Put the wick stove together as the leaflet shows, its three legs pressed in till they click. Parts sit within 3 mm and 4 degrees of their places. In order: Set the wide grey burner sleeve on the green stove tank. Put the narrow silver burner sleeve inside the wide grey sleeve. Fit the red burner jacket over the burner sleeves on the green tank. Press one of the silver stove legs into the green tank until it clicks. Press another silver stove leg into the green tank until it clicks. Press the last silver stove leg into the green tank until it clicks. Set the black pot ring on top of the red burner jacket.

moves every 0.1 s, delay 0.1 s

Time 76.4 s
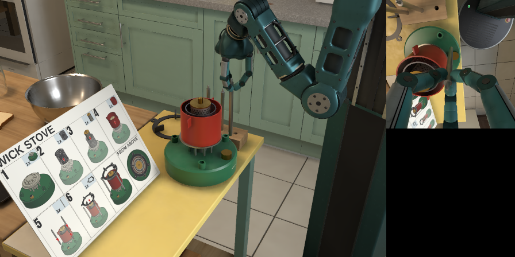C532 R523634515500600501542501409005t500486652i507504652m492505652e575622480

R460498457499502500500i477486482m524485481
R454502470499506500500i477486482m524485481
R465509482498507500500i477486482m523485481
R481516492499506500500i477486482m523485481
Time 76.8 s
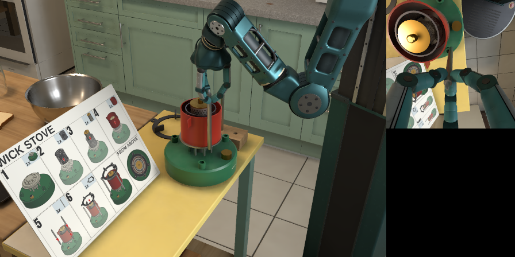C532 R507635501500600501536500407005t500486652i507504652m492505652e564620478

R494513498i477486482m523485481
R500504499i477486482m523485482
Ri477486482m523485482
Ri477486482m523485482
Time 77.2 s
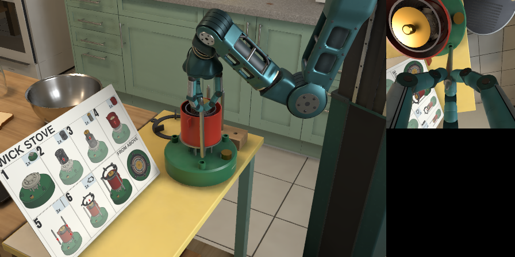C532 R505639500500600500534500406005t500486652i507504652m492505652e564620478

Ri477486482m523485482
Ri477486482m523485482
R500502501i478486482m523485482
R500508502i478486482m523484482
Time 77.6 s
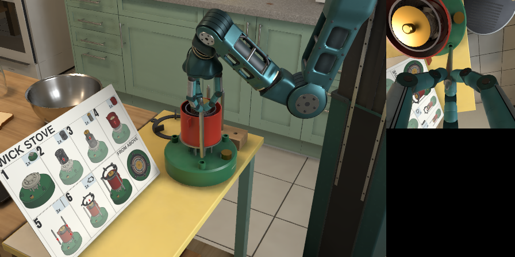C532 R505639500500600500534500406005t500486652i507504652m492505652e564620478

R499513502i478486482m523484482
R499514501499501500500t500521488i478486483m523484482
R499511500i478486483m523484482
R500505500i478486483m523484482
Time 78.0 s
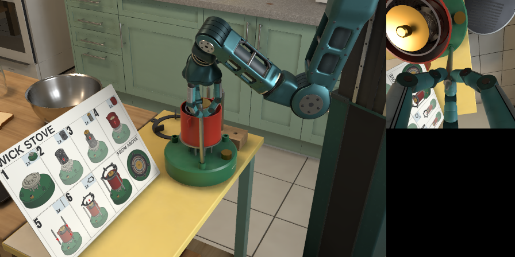C532 R505645501500600499533499406005t500486652i507504652m492505652e567620478

Ri478486483m523484482
Ri478486483m523484482
Ri478486483m523484482
R501502499i478486483m523484482
R502506497i478485483m522484482
